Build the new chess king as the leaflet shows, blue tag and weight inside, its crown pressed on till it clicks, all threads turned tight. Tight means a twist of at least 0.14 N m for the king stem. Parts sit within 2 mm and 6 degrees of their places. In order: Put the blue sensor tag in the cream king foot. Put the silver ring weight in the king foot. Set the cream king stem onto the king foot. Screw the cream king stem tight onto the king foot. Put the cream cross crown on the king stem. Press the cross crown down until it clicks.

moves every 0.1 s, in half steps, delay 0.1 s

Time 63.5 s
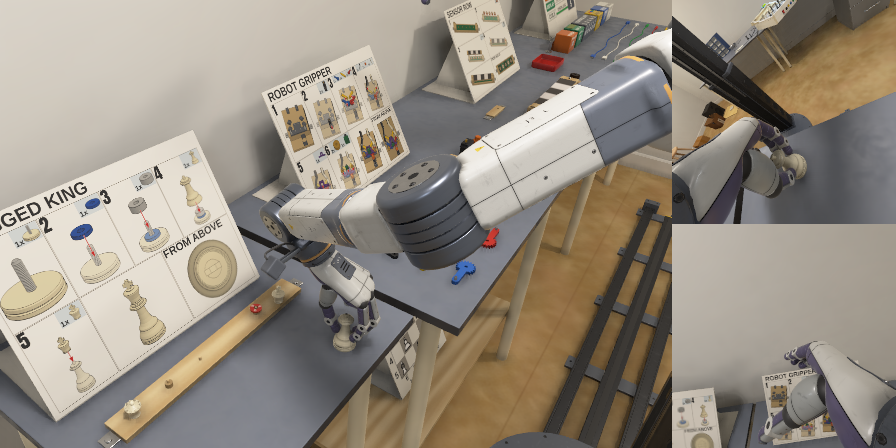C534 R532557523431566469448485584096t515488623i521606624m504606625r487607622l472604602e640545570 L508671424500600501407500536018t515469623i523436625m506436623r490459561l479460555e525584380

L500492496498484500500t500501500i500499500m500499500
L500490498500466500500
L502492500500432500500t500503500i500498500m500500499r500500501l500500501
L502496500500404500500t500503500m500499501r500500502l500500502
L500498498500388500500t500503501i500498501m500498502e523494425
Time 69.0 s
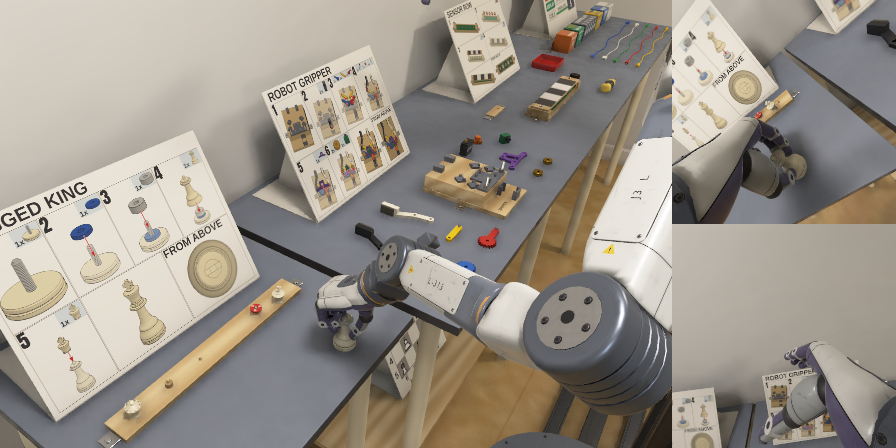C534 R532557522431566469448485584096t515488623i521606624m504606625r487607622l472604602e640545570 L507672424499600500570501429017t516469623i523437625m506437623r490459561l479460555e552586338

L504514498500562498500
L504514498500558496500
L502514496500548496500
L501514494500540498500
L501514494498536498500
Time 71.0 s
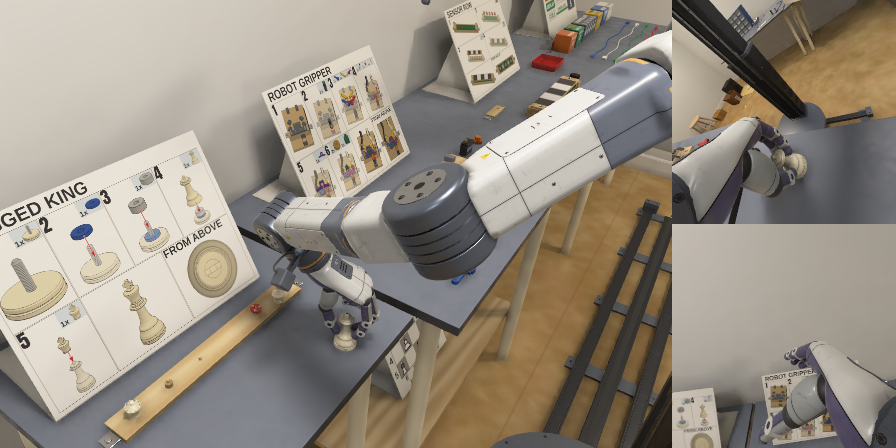C534 R533557523431566469448485584096t515488623i521606624m504606625r487607622l472604602e640545570 L508672424501600501404500529017t516469624i523436625m506438623r490459560l478460554e526585379

hold
hold
L498504496t500496499m500500501
L498496496498498500500t500498500
L498492496498484500500t500501500i500499500m500499500
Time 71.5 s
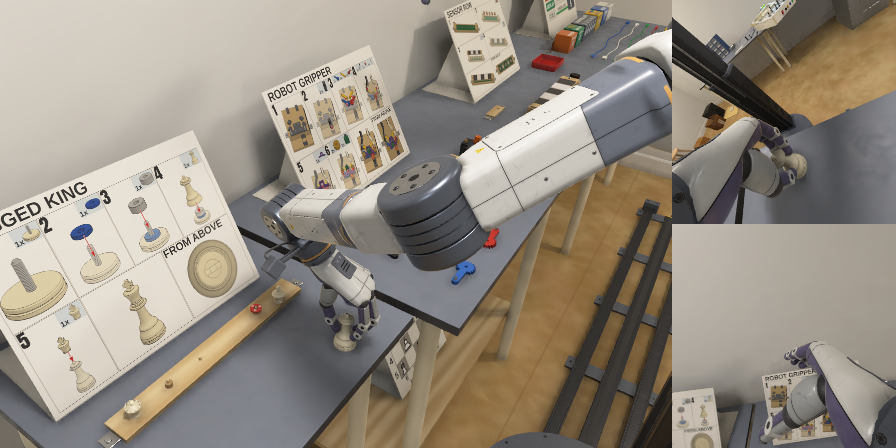C534 R532558523431566469448485584096t515488623i521606624m504606625r487607622l472604602e640545570 L508671424501600501407500537017t516469624i523436625m506437624r490459560l478460554e526585379

L500488498498466500500t500502500i500498500m500499499
L502490498500432500500m500500499
L502496500500404500500t500503500m500498500r500500502l500500502
L500500496500386500500t499503501i500499501m500497502r500502503e523494423
L500500498500384500500r500501504l500500503
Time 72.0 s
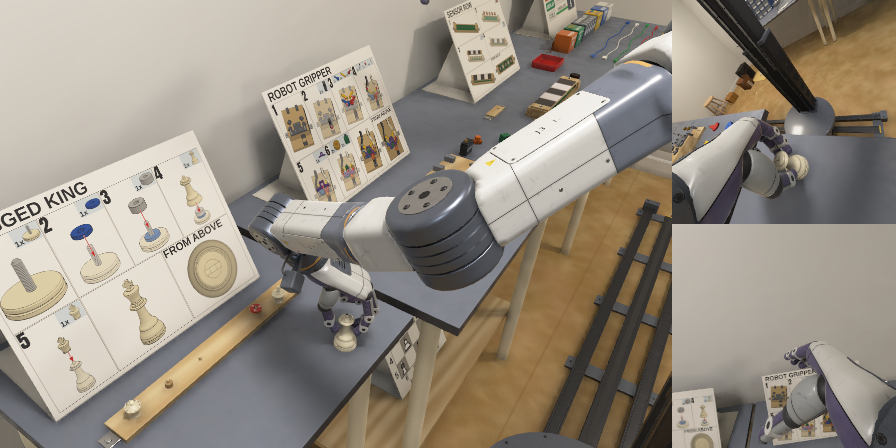C534 R532557523431566469448485584096t515488623i521606624m504606625r487607622l472604602e640545570 L508670424500600500403500476022t516472624i523434625m506435624r490459562l478460556e529584368

L498500498500384500500i501499500r500501503
L500500500502384500500t500501500m501499501r500500502
L500500500502384500500r500500502l501500501e536468413
L502498500502386500500m500499500
L502498500502406500500
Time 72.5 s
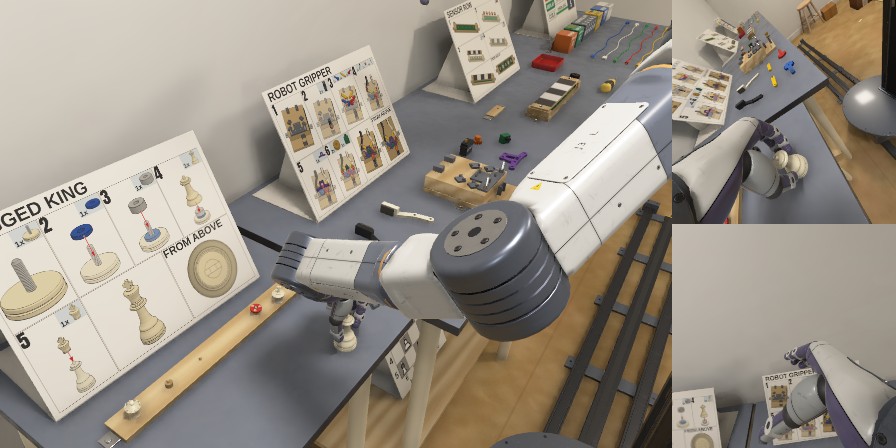C534 R532558523431566469448485584096t515488623i521606624m504606625r487607622l472604602e640545570 L507670423501600500467500406026t515474625i524433625m507433625r490460566l478460558e537578348

L502500500502428502500l500501501e512464462
L500502500500442502500
L498500500500446502500
L502500502500450500500
L502498502502454500500e513500486
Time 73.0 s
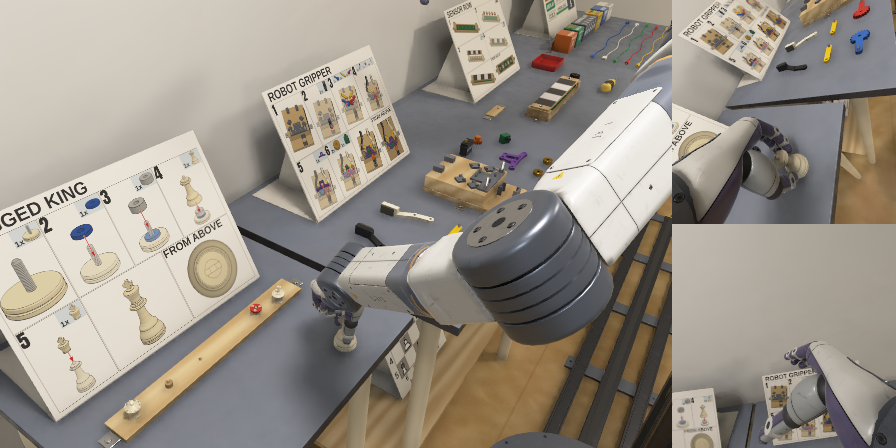C534 R532558523431566469448485584096t515488623i521606624m504606625r487607622l472604602e640545570 L507670423500600500520500402026t515474625i524433625m506433625r490460566l478461559e538571342

L504500502502456498500
L502500500500456498500e540536481
L500500500500456500500
L498502500498448500500
L498502502498432500500
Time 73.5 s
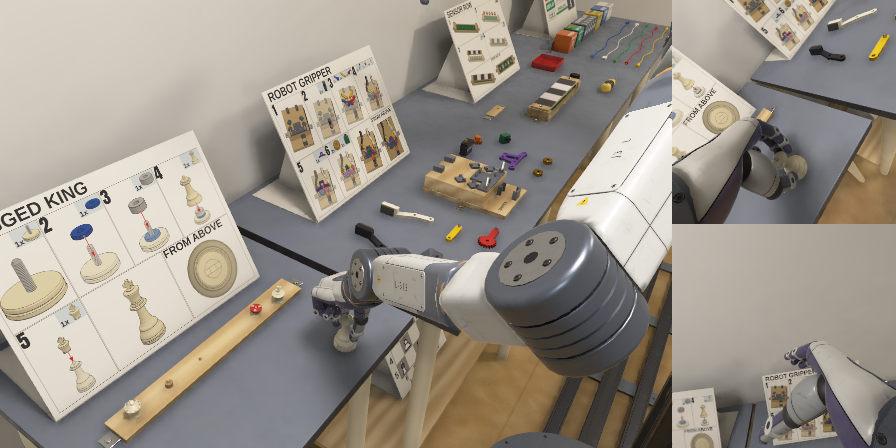C534 R532558523431566469448485584096t515488623i521606624m504606625r487607622l472604602e640545570 L508670423501600500555500417026t515474625i524433625m506433625r490460566l478461559e547579338

L498500502500414500500
L498500500500398502500e596612525
L498500498498388502500
L500500498498384500500
L500500500498384500500
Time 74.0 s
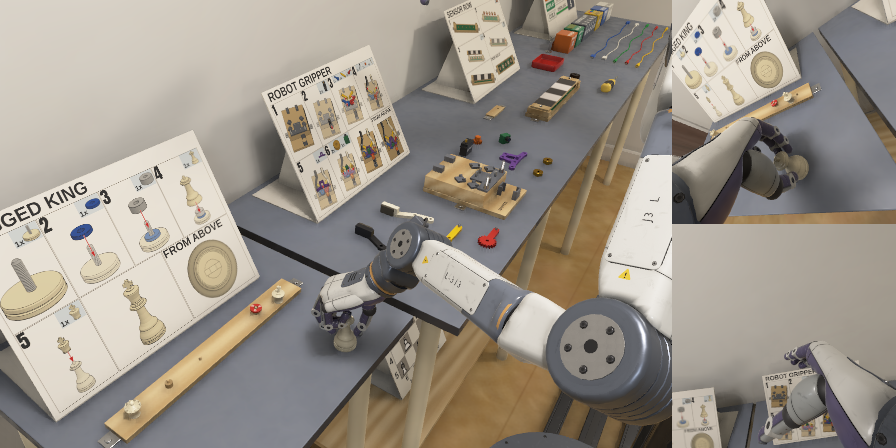C534 R532557522431566469448485584096t515488623i521606624m504606625r487607622l472604602e640545570 L508670423501600501599500488026t515474625i524433625m506433625r490460566l478461559e568605346

L500500504498384500500e549594623
L501502506498384498500
L501500506498384498500
L503500506498384498500e505542644
L501500508498384498500e488524636
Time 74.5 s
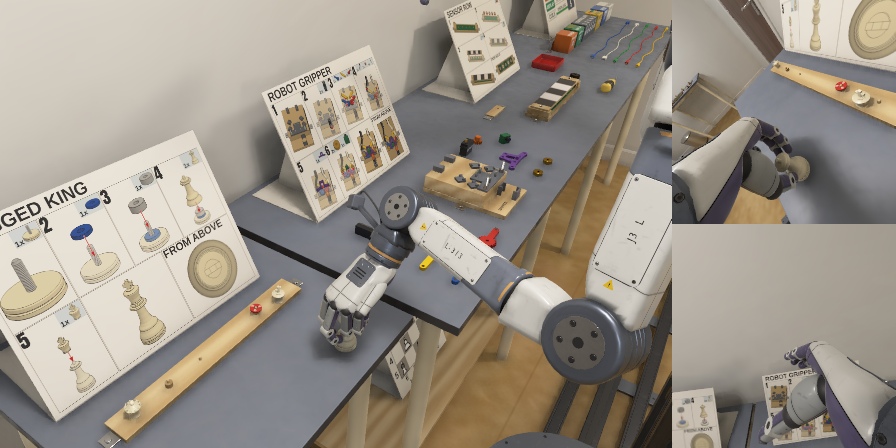C534 R532557523431566469448485584096t515488623i521606624m504606625r487607622l472604602e640545570 L508670423500600501564499577026t515474625i524433625m506433625r490460566l478461559e577622377

L501500508498390498500e474508622
L501500508498424498500e475500581
hold
L498500502500494498500
hold
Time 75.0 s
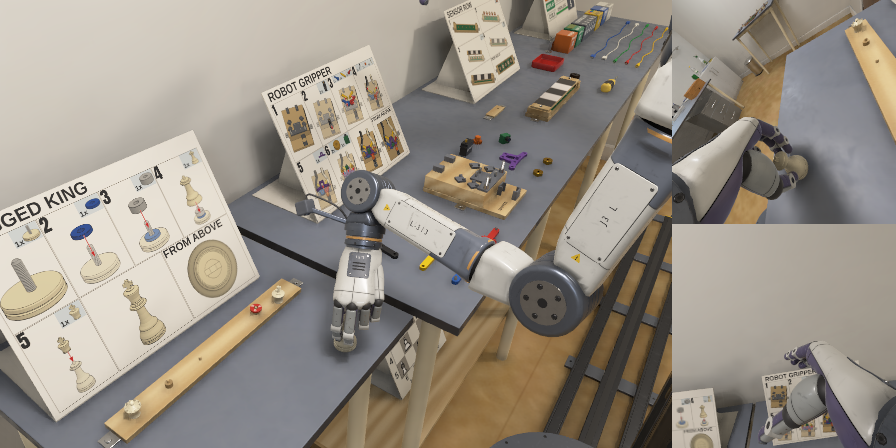C534 R532558523431566469448485584096t515488623i521606624m504606625r487607622l472604602e640545570 L508670423500600500515500599026t515474625i524433625m506433625r490460566l478461559e574623394

L500498502
L500500502t500497499m500501500
L500502502t501488497i499504499m500505498r500500498l501500499
L500506502500504500500t500497499i499500500m500501499r500499500l501500500
L500512502500510500500t501489497i499505499m500505498r500500498l501500499
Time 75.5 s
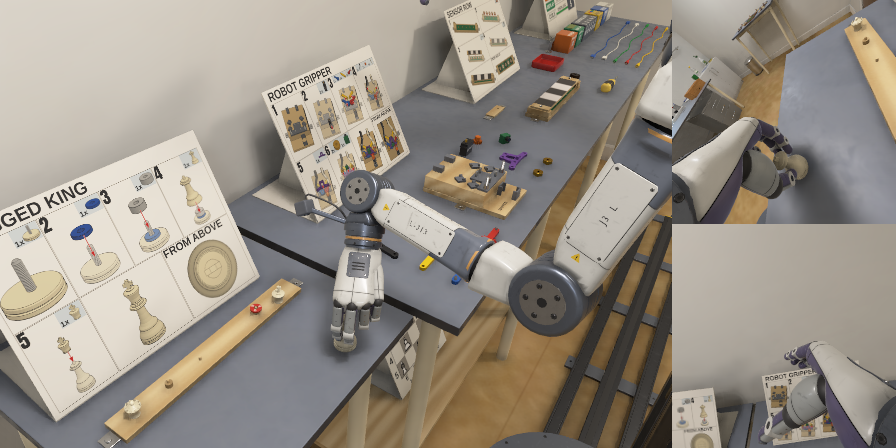C534 R532558523431566469448485584096t515488623i521606624m504606625r487607622l472604602e640545570 L508670424500600500516500599016t516467623i523435624m506436624r490460565l479461559e574623394

L500516500500520500500t499504502i500500501m500500502r500500501l500500501
L502516500500532500500t500498500i500501500m500501500r500500499
L500518500500552500500t500499500i500499500l500500499
L498516500500580500500t500496499r500500497l500500498
L498514500502602500500t500495499i500501500l500500497e504480381
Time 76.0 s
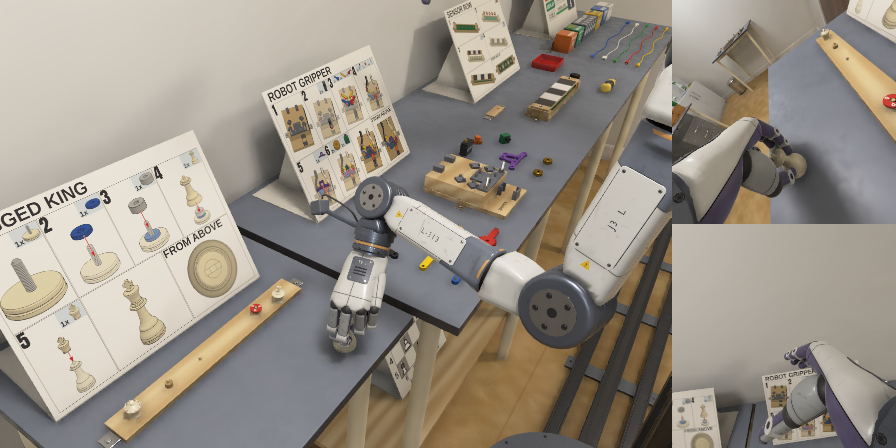C534 R533557523431566469448485584096t515488623i521606624m504606625r487607622l472604602e640545570 L508672423500600499542501591017t516468623i523435625m506436623r490460565l479461558e575623388

L500514500502616498500r500500497e494464364
L502514500502618498500t500496499r500499498l501499498e482448363
L502514500500618498500t500497499i500499500m501499502e473434370
L502514500502616498500e460418380
L502514502502616498500e445406396
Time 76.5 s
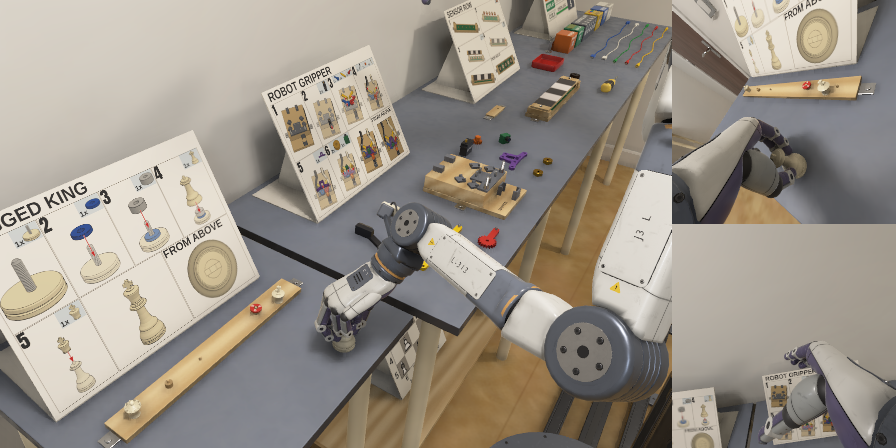C534 R533557522431566469448485584096t515488623i521606624m504606625r487607622l472604602e640545570 L507672423499600499600501507018t515468623i523435625m506437622r490459561l479460555e570610352

L504514502502616498500m500499502e431396413
L504514502502618498500t501496499i500501500
L504514500502606496500
L504514498502586496500
L504514498502568498500
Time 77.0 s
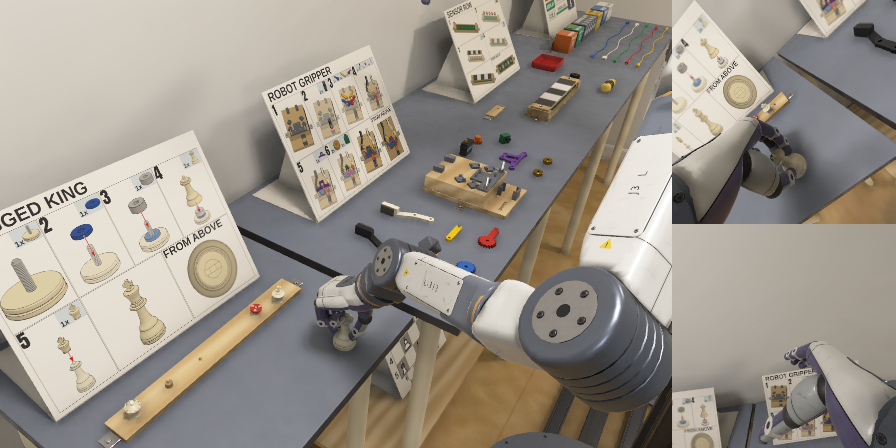C534 R532557522431566469448485584096t515488623i521606624m504606625r487607622l472604602e640545570 L507672424499600500567500425017t516468623i523435625m506437622r490459561l479460555e551585338

L504514498500560498500
L504514498500554498500
L504514498500546496500
L504514496500540498500
L501514494498538498500
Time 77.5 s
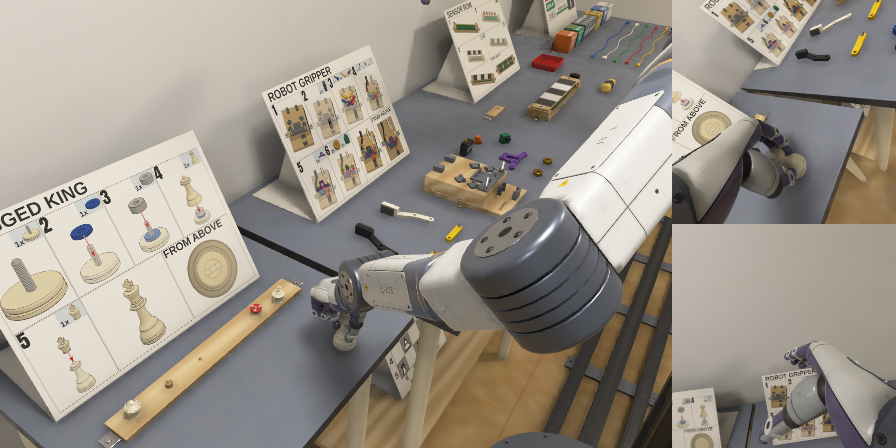C534 R532557523431566469448485584096t515488623i521606624m504606625r487607622l472604602e640545570 L507672424499600501529501404017t516468623i523435625m506437622r490459561l479460555e538572342

L504514496498538498500
L504514498498538498500
L504514498498548498500e511538511
L504514496498572498500e509548523
L504514496500594496500e495550543
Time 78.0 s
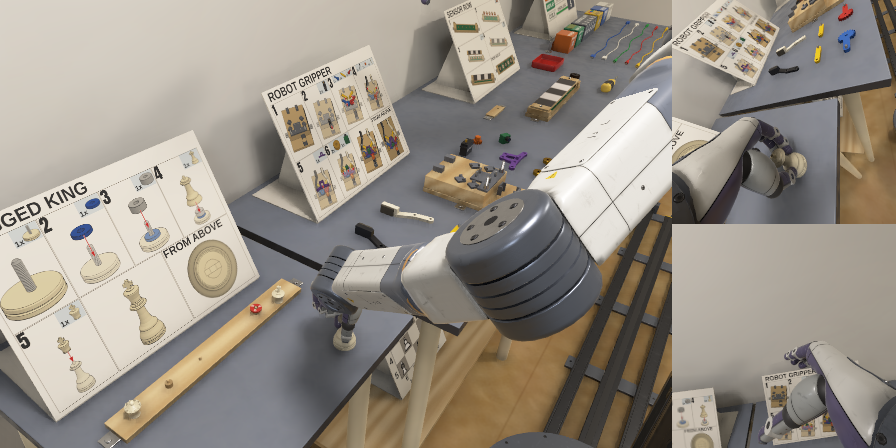C534 R532557523431566469448485584096t515488623i521606624m504606625r487607622l472604602e640545570 L507672424499600500489500401017t517468623i523435625m506437622r490459561l479460555e538576345

L504514498500608496500e477544565
L504514498498614498500t499494499i500502499m500501501e469538580
L504514498498616498500e466530591
L504514496498618498500e465524599
L504514496498618498500e467518598
